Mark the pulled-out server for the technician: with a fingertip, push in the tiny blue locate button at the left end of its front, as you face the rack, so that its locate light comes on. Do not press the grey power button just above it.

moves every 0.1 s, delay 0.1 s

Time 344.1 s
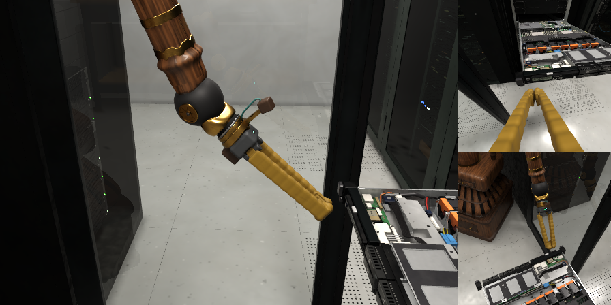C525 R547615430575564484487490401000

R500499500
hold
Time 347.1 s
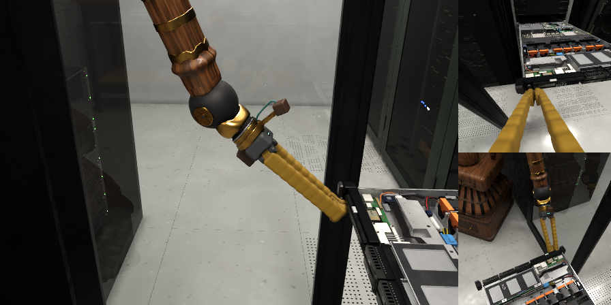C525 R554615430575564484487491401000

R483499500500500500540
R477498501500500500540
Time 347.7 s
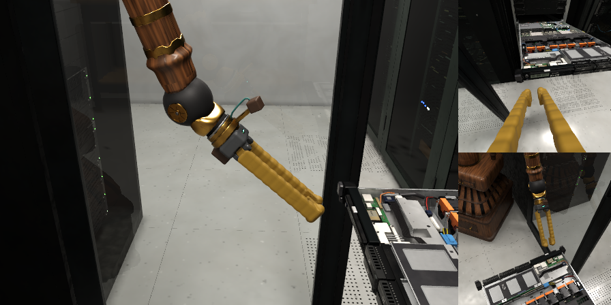C525 R540614430575564484487491401023

R470490497500500501540
R473490496500501501540
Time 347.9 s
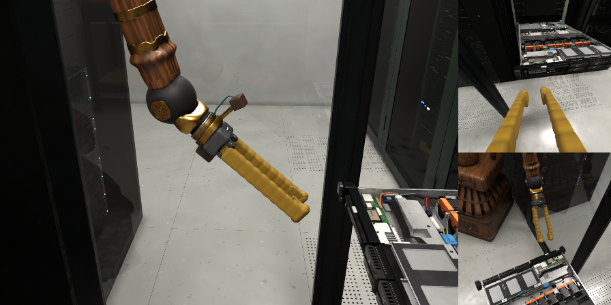C525 R533612429576563484487491401041

R478490495500501500540
R482492496500500500540
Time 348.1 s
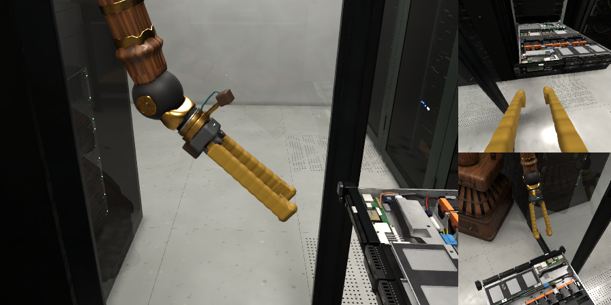C525 R527609428575564484487491401059

R487494497500500501540
R492495498500500501540
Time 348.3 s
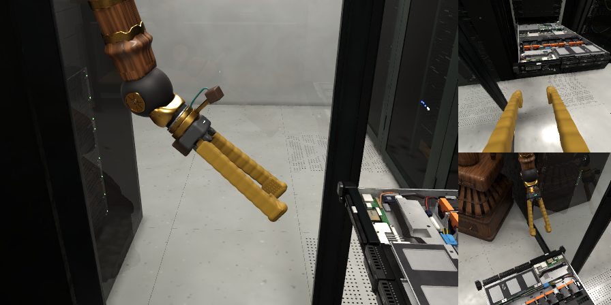C525 R522607427576564484487491401081

R496498499500500500540
R498499499500501500540
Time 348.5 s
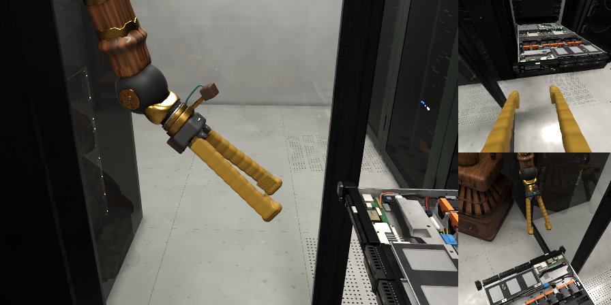C525 R521607427575564484487491401095

R499500500500501500536
hold
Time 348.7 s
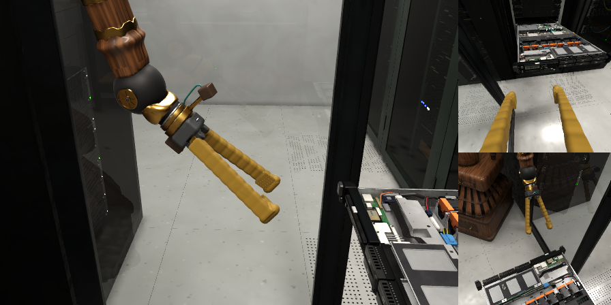C525 R521606427575564484487491401112

hold
hold
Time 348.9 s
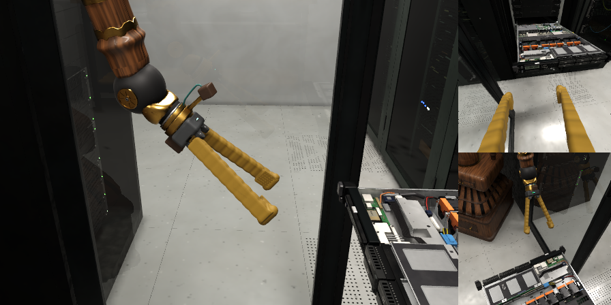C525 R521607427575564484486491401130

hold
hold
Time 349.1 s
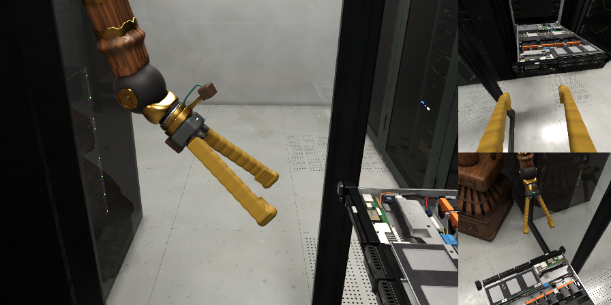C525 R521607427575564484486491401140

hold
hold
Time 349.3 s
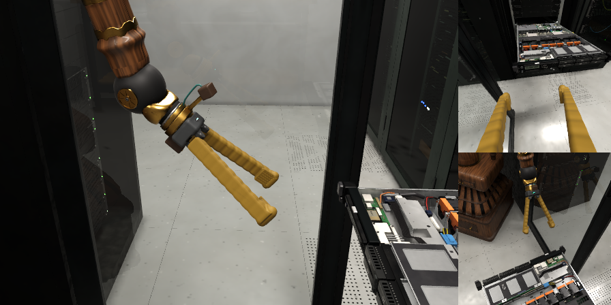C525 R521607427575564484486491401140

hold
hold
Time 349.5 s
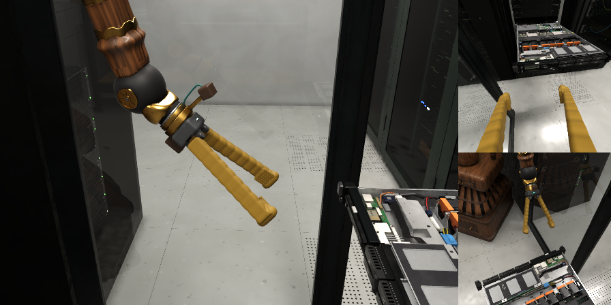C525 R521607427575564484486491401140

hold
hold
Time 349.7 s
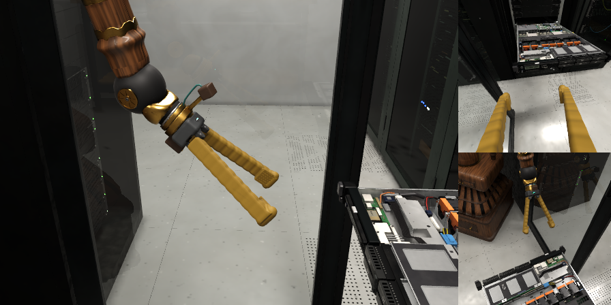C525 R521607427575564484486491401140

done
